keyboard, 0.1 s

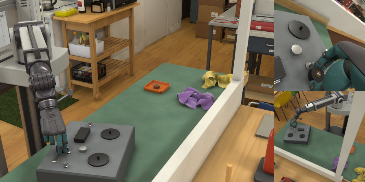R -269 669 975, 0 100 0, 41 0 -91, 28, tips 15 25 122, 24 68 123, 6 69 123, -8 29 64, -17 31 56. Base. Camera 777, 0 43 90, 100 1 0

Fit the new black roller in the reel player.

> z2 thumb 0 -1 0
